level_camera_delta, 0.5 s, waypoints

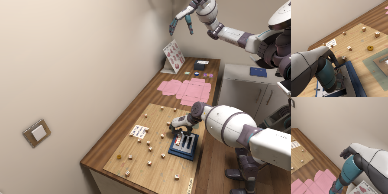R 239 269 1203, 0 100 0, -98 0 18, 119, tips 21 -14 152, 30 130 154, 6 130 155. L 154 737 665, 7 100 2, 94 -6 -34, 15, tips 24 -33 133, 26 -83 136, 9 -54 91. Base. Camera 1644, -5 56 83, 100 8 0

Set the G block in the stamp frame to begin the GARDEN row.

L489481492500495500501t500500500i500500500m500500500 B500500500
